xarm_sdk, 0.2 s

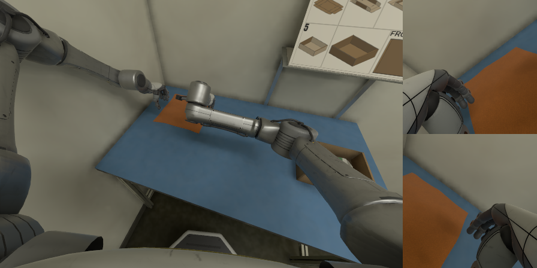R 701 41 902, 7 -2 -100, 97 -25 7, 73, tips 11 6 134, 25 96 135, 6 96 135, -11 96 131. L 759 272 903, 7 -2 -100, -97 25 -7, 55, tips 13 -15 134, 25 -87 135, 6 -87 135, -11 -87 132. Base. Head 5 50. Camera 134 8 1413, 64 6 -77, 9 -100 0
right.set_servo_cartesian([700.8, 41.2, 902.2, 176.1, -0.1, 75.6])
right.set_gripper_position(601)
right.move_thumb(11.4, 6.4, 133.8)
right.move_index(24.9, 95.9, 135.3)
right.move_middle(6.1, 95.9, 135.2)
right.move_ring(-11.3, 96.3, 131.4)
left.set_servo_cartesian([759.4, 272.4, 902.5, -176.1, -0.3, -104.4])
left.set_gripper_position(455)
left.move_thumb(12.8, -15.1, 134.1)
left.move_index(24.9, -86.8, 135.2)
left.move_middle(6.2, -86.8, 135.2)
left.move_ring(-11.3, -87.0, 131.6)
base.move(0.0, 0.0, 0.0)
head.move(4.9, 49.9)

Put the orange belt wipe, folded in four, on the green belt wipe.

right.set_servo_cartesian([710.2, 42.0, 895.8, 176.3, 0.0, 75.6])
right.set_gripper_position(573)
right.move_thumb(11.9, 8.9, 133.8)
right.move_index(24.9, 92.9, 135.3)
right.move_middle(6.1, 93.4, 135.2)
right.move_ring(-11.3, 94.3, 131.4)
left.set_servo_cartesian([768.9, 273.3, 895.8, -176.3, -0.4, -104.4])
left.set_gripper_position(453)
left.move_thumb(12.2, -15.2, 134.1)
left.move_index(24.9, -86.6, 135.1)
left.move_ring(-11.3, -87.2, 131.6)
base.move(-0.1, -0.1, 0.0)
